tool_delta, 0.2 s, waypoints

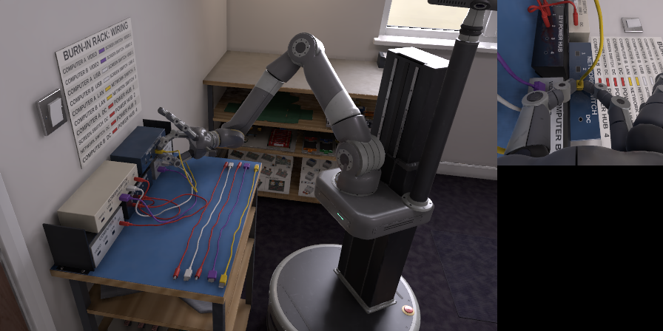R -265 654 1145, -81 -7 -58, 3 -100 8, 6, tips 0 -17 175, 30 126 155, 0 13 176, -30 126 155. Base. Camera 756, 1 52 85, 100 -3 0

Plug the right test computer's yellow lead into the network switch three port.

R501501498500499500494t500515494i500500500m500476489r500500501 B500500500
